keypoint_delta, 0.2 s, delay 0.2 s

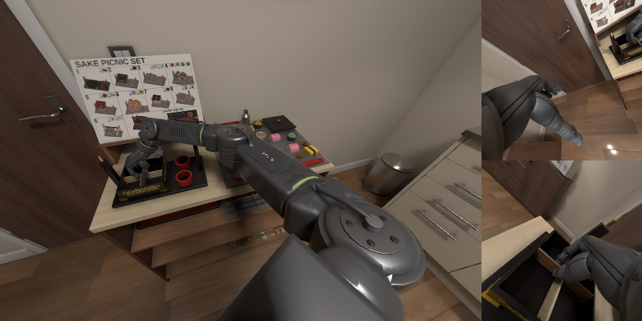R -368 452 404, -4 100 -4, -93 -5 -38, 0, tips 13 32 105, 20 46 105, 5 44 105, -9 36 48, -18 35 44. L -505 169 -36, 0 100 0, 67 0 -74, 81, tips 13 10 103, 18 -89 104, 3 -90 105, -11 -90 102, -24 -88 86. Base. Head -42 43. Camera 1331, 0 68 74, 100 0 0

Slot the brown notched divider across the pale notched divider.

R500511500504500503495500499t500508497i499496499m500495498r500500500l500499501 L500500500500500500500500500 B500500500 E500500
